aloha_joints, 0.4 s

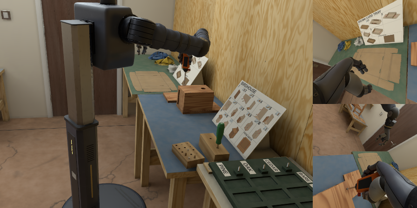R joints 74 13 -71 57 98 -70 -62, 621 18 303, 11 2 -99, -13 99 1, 34, tips 0 18 122, 22 64 123, 6 71 124, -12 76 122, -28 68 109. L joints 76 66 -84 89 60 -59 46, 598 433 289, -6 0 -100, -96 -27 6, 40, tips 15 -19 124, 24 -74 125, 7 -75 126, -10 -40 66, -22 -39 59. Torso joints 859. Base. Camera -650 -1113 723, 63 68 -39, 75 -66 6
[1.330, 1.158, -1.464, 1.551, 1.051, -1.026, 0.810, 0.41, 0.015, -0.019, 0.124, 0.024, -0.074, 0.125, 0.007, -0.075, 0.126, -0.010, -0.040, 0.066, -0.022, -0.039, 0.059, 1.298, 0.220, -1.231, 1.002, 1.705, -1.216, -1.088, 0.36, 0.000, 0.018, 0.122, 0.022, 0.064, 0.123, 0.006, 0.071, 0.124, -0.012, 0.076, 0.122, -0.028, 0.068, 0.109, 0.859, 0.000, 0.000, 0.000]

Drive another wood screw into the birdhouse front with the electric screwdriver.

[1.331, 1.147, -1.465, 1.532, 1.056, -1.025, 0.801, 0.41, 0.015, -0.019, 0.124, 0.024, -0.074, 0.125, 0.007, -0.075, 0.126, -0.010, -0.041, 0.066, -0.022, -0.039, 0.059, 1.275, 0.200, -1.233, 0.944, 1.712, -1.216, -1.120, 0.20, 0.016, 0.058, 0.110, 0.021, 0.052, 0.119, 0.006, 0.062, 0.122, -0.012, 0.072, 0.121, -0.028, 0.068, 0.109, 0.858, 0.000, 0.000, 0.000]
